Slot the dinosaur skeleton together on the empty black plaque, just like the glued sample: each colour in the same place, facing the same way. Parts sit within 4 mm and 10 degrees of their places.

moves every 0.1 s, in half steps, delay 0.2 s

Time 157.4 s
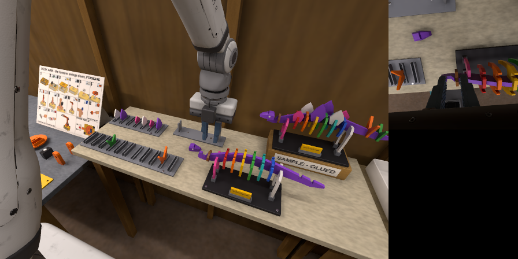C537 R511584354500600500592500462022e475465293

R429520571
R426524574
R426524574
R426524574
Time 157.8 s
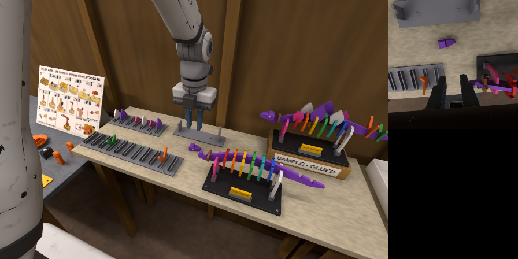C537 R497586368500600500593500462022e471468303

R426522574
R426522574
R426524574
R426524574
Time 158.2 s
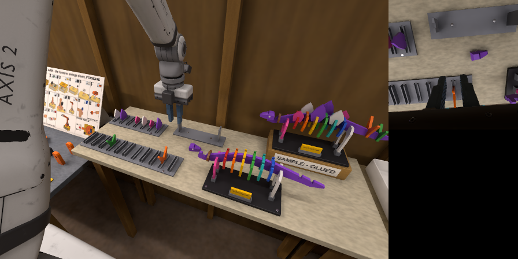C537 R481591384500600500593500462022e466475315

R426524574
R429528571
R435532565
R453538548
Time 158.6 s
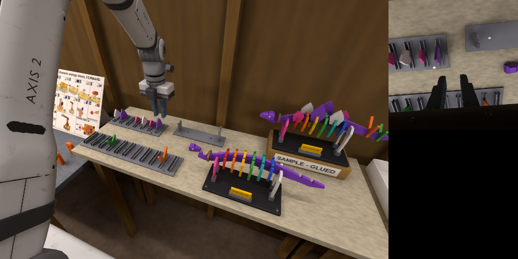C537 R465597400500600500593500462022e459484327

R473540528
R491528511
R499514502503500499500
hold
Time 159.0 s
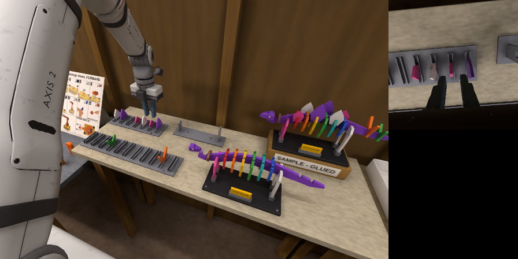C537 R456605409500600500593500462022e456492334

hold
hold
hold
R500510500
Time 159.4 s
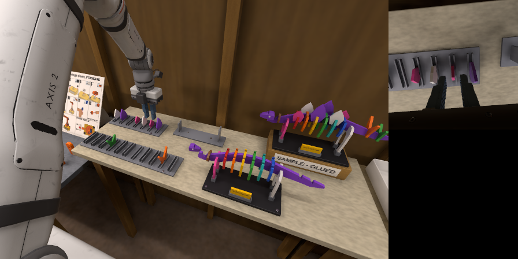C537 R456606409500600501593500462022e455491334

R499522502
R499530502
R500528500
R501516498
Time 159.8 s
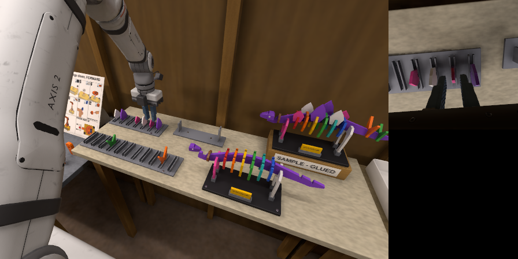C537 R456610409500600501593500462022e455493335

R500504500
hold
R500500500500500500478
hold
hold
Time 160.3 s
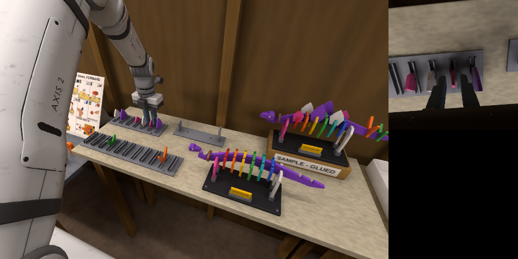C537 R456612409500600501593500462022e455495336

hold
hold
hold
hold
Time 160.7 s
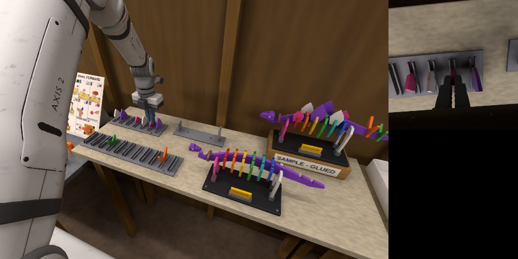C537 R456612409500600501593500462004e456495336

hold
R500476500
R501450498
R505428496500502500500
R512420489500506500500
R530432476500514500500
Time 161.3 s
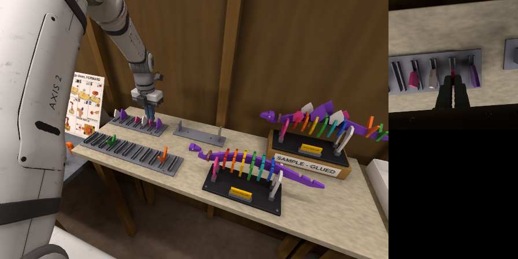C537 R456605409500600501592500462004e456490332

R549450460500522500500
R568468446499530502500
R578478441499536502500
R581482436498538499500
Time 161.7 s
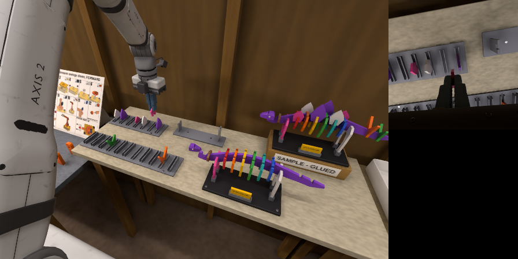C537 R464592403500600502587501451004e460481323

R581482436498538499500
R581482436500540500500
R583482437500540500500
R583482437498538499500
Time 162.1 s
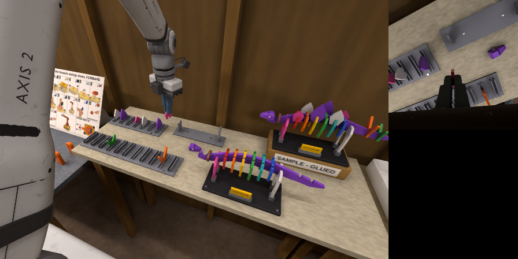C537 R482588389499600501569502428004e468474313

R581482436498538499500
R581482436498538499500
R581482436498538499500
R581482436498538499500
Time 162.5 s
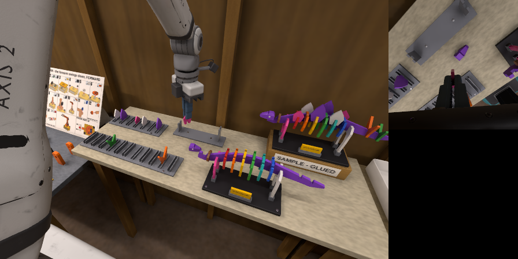C537 R500584376499600501546502411004e474469304

R580482437501538498500
R581482436500538500500
R583482437498538499500
R582482439498538499500
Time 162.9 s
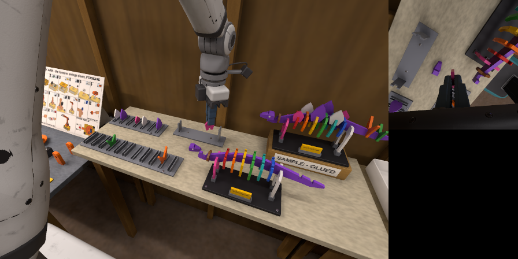C537 R517580362500600502519502402004e479467295

R580482437498538499500
R581482436498538499500
R580482437498538499500
R578486441500536500500
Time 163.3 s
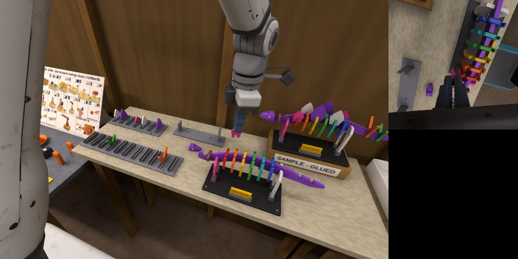C537 R535577348500600501490501400004e485466289

R569494447500532500500
R548514462498522499500
R526528481499512497500
R509526494
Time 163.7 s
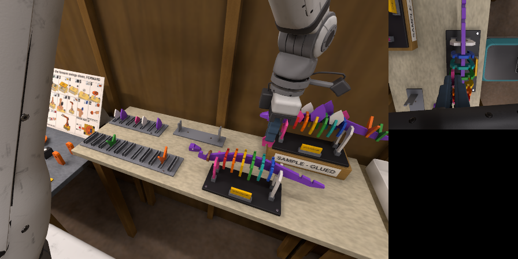C537 R551575336500600501466501406004e491467286

R504514498500502500500
hold
hold
hold
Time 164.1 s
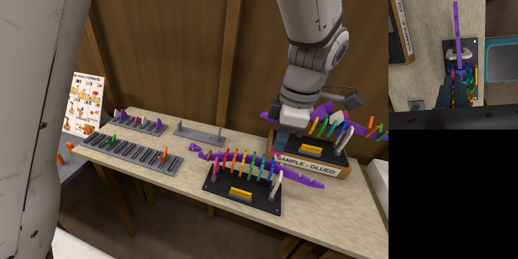C537 R553579335500600501462501407004e493468286

hold
R500504500
R501508503499500502500
R501512503
R502512501
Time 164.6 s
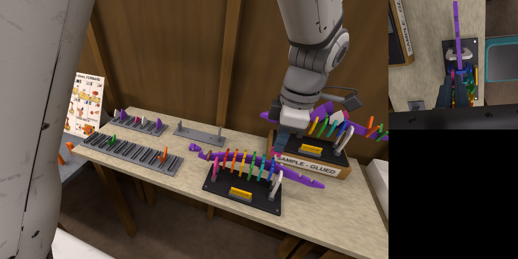C537 R553580335500600501462501407004e493468287

R500510500
R500510500
R500512500
R500512500
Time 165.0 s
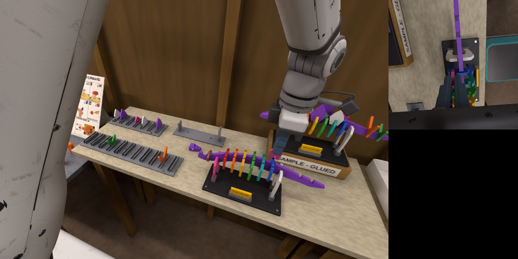C537 R553583335500600500462500407004e494469288

R498510499
R498510499
R500512500
R502512501
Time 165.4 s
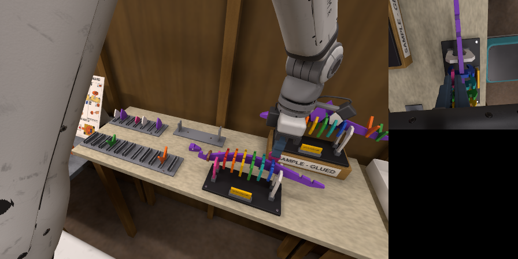C537 R553585335500600500462500407004e495470289

R500508500
hold
hold
hold
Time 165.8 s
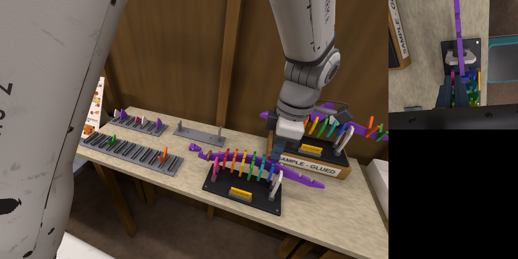C537 R553587335500600500462500407004e496471289

hold
R500500500500500500514
R500500500500500500509
hold
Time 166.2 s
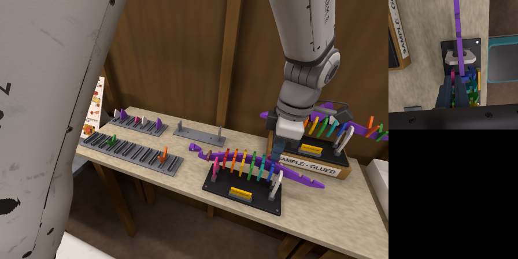C537 R553587335500600500462500407004e496470289

hold
hold
hold
hold
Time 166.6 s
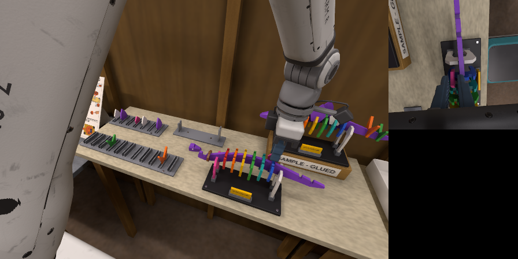C537 R553587335500600500462500407013e496471289

hold
R500472500
R496446502500498500509
R485438509500494500500
R470452521500488500500
R449480539500478500500
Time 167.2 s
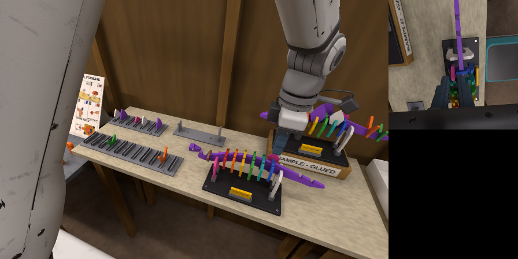C537 R552578336500600500464500407021e492468287

R429504552500470500500
R419516560500466500500
R418518561500464500500
R416520560502464501500
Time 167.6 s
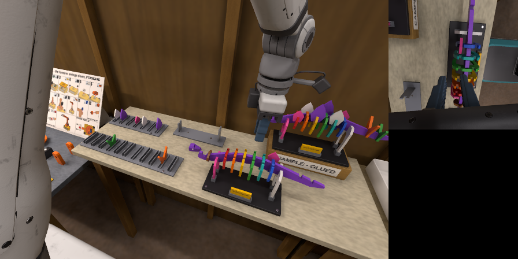C537 R538577346500600500483500401022e485466290

R415520562502464501500
R417520563502464501500
R415520562500464500500
R416520560500464500500
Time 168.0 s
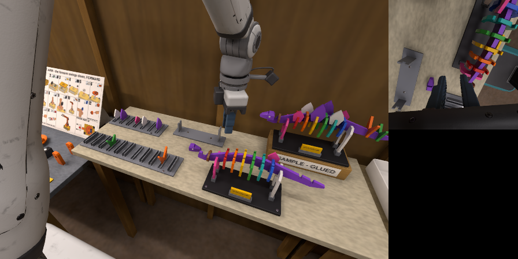C537 R522581358500600500507500400022e481467294

R417520563502464501500
R417520563502464501500
R416520560501464503500
R416520560501464503500
